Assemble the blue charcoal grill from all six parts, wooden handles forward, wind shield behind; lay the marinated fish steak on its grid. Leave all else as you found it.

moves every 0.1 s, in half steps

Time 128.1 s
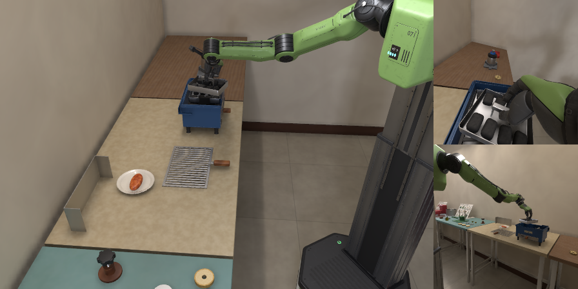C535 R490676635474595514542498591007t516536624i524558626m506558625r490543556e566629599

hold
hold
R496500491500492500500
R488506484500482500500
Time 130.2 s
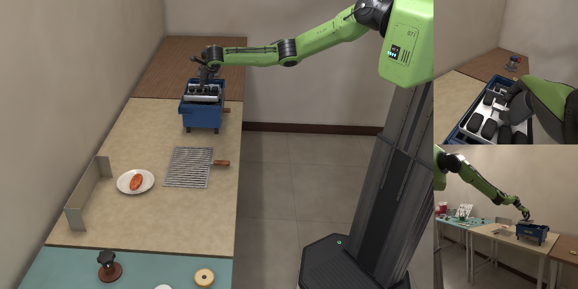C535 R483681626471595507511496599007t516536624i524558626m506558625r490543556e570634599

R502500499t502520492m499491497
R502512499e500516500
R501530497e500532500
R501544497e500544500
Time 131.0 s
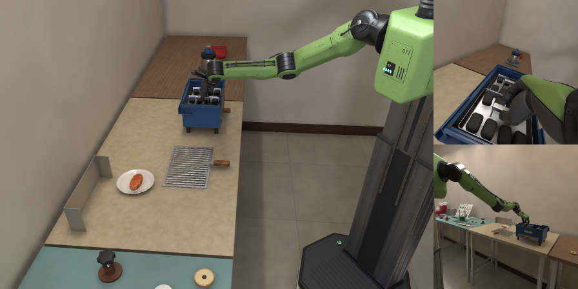C535 R483696626471595507511496599007t515536624i524558626m506558626r490543556e570647598

R501536497e501542502
R500526500e499538503
R500510500e499522503
hold
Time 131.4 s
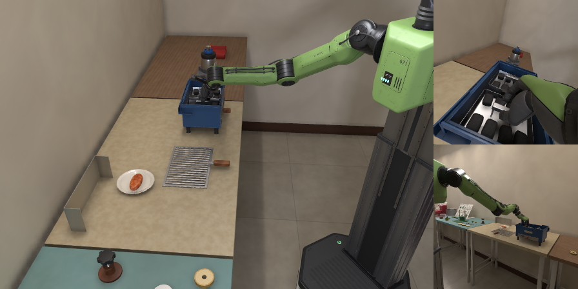C535 R483701626471595507511496599007t515536624i524558626m506558626r490543556e570654599

hold
R502502499t502515495i498491497m500493497
Rt501505498i499497499m500498499
Rt500499500i500501500m500501500
Rt500498500i500502500m500502500
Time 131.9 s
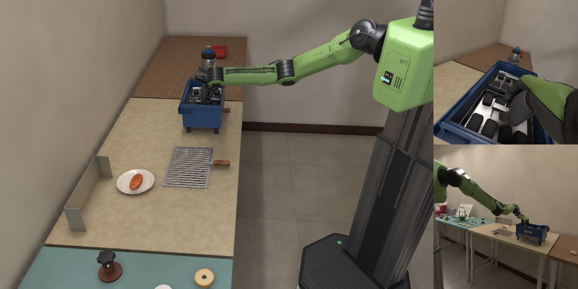C535 R483701626471595507511496599010t515535624i524559626m506560626r490543556e570654599

Rt500497500i500503500m500503500
Rt500496500i500504500m500504500
Rt500493500i500507500m500507500r500498504
Rm500505499r500497506
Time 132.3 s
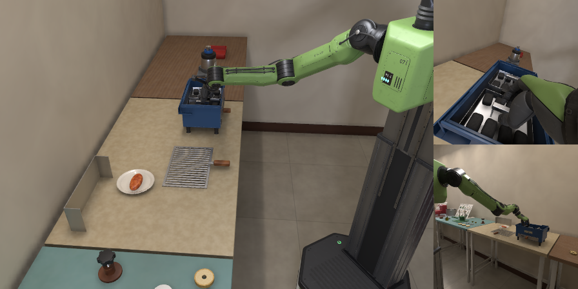C535 R483701626471595507511496599022t515529624i524565626m506566626r490541559e570654599

Rr500498507
Rr500499505
R500498500i500500499r500500503
R500490500r500500502
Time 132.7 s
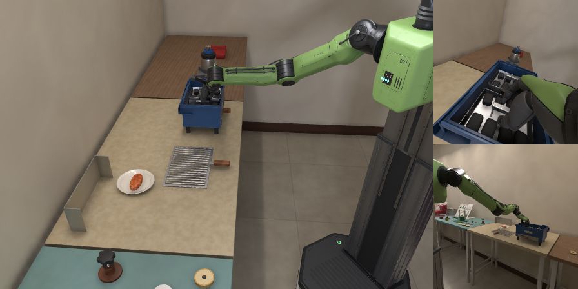C535 R483701626471595507511496599025t515527624i524567625m506567625r490540565e570654599

R500478500502500499500
R499462498502502499500
R501452497502504499500
R509448496505508502500
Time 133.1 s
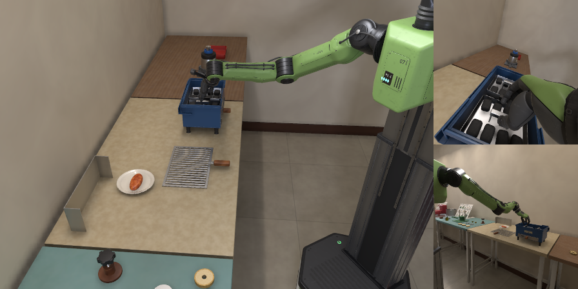C535 R483693626471595509513494599026t515527624i524567625m506567625r490540566e569652600

R520450495506510504500t500495500i500505500m500505500
R526466494505512506500t500489500i500510500m500510500
R525486492505512506500
R517498494502508504500
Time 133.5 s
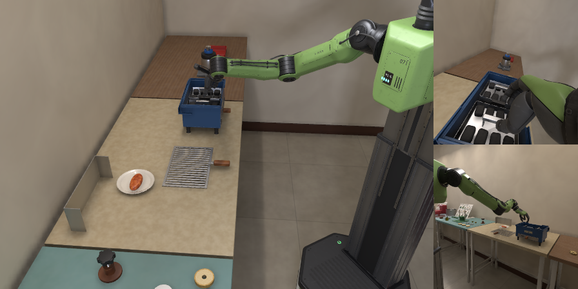C535 R488687625468593516521491597045t515517624i524576625m506577625r490540566e571652603

Rt500498500
R502500499
R502500499500500500500
hold
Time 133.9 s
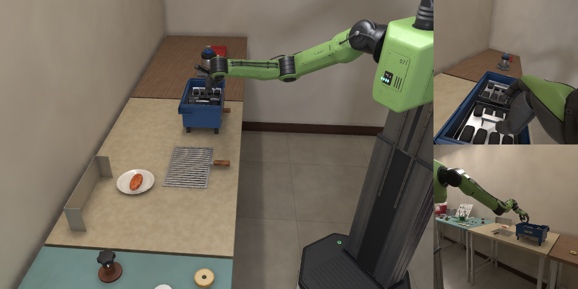C535 R489687624468593516522491597046t515516624i524577625m506577625r490540566e572652603

hold
R500500500t500497501i499505502m500496498
Rt500489501i497514502m499480487
Rt500480500i495521500m499472472
Rt500477498i494521497m500474459
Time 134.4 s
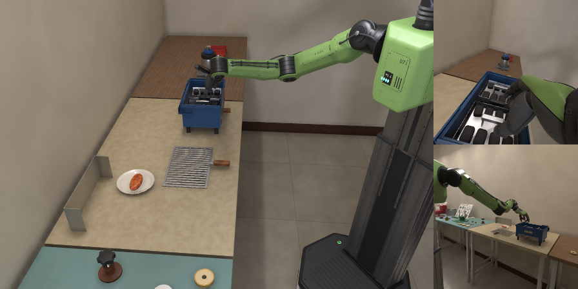C535 R489687624468593516522491597055t515505625i521592627m505556610r490540566e572652603

Rt500483498i494514497m501488466
Ri498506498m501496481
R500500500i499501499m501500493
hold
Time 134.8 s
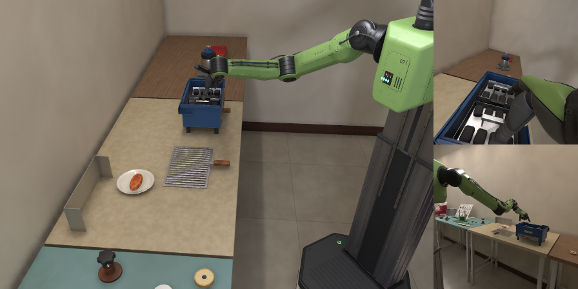C535 R489687624468593516522491597071t515488623i516603625m506544575r490540566e572652603

Rm500500499
hold
B500500505
B500500518
B500500535
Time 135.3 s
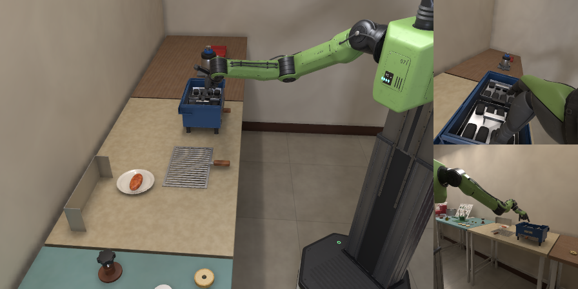C535 R487687621468593515520491598070t515488623i516601625m506544574r490540566e570652602

R500500496 B500500550
R499500494 B500500561
B500500569
R501498497 B500500572
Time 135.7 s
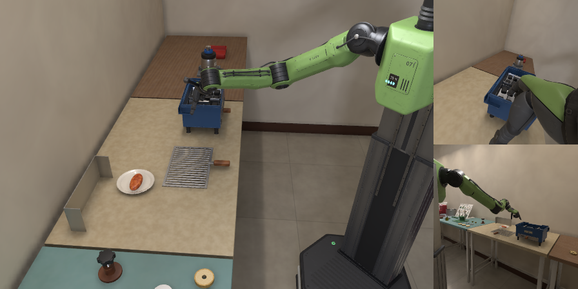C535 R474687590466593509503491600070t515488623i516601625m506544574r490540566e559653585

B500500571
B500500565
B500500555
B500500542
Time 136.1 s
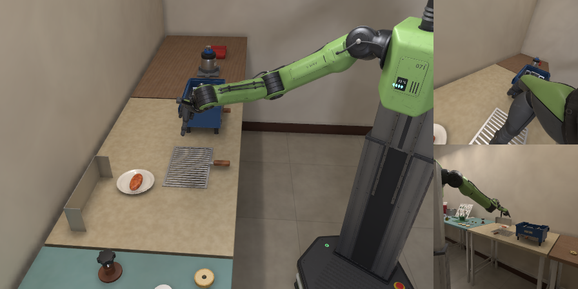C535 R466687553465593503484491598070t515488623i516601625m506544574r490540566e551653565

R499500503 B500500526
R500500504 B500500511
R500500504
hold
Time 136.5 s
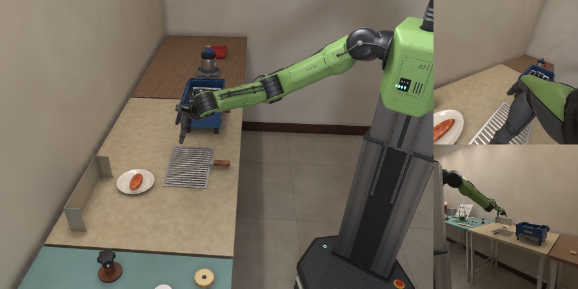C535 R465687544464593501480491597070t515488623i516601625m506544574r490540566e549653559

hold
hold
hold
hold
